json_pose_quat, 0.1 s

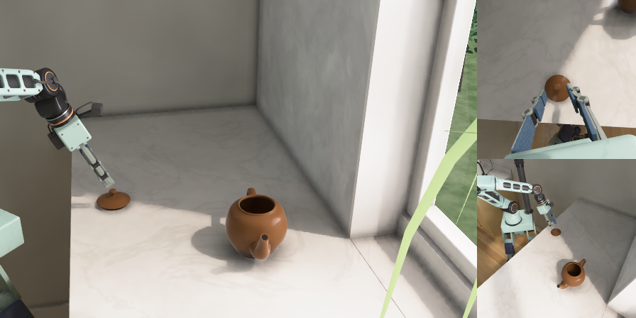R 224 329 90, 22 36 -90, 86 -50 1, 49. Camera 1169 -593 809, -45 76 -46, 85 52 2
{"arm": {"position": [0.224, 0.329, 0.090], "rotation": [0.105, -0.845, -0.488, -0.192], "gripper": 0.049}}

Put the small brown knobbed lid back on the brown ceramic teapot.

{"arm": {"position": [0.228, 0.335, 0.077]}}
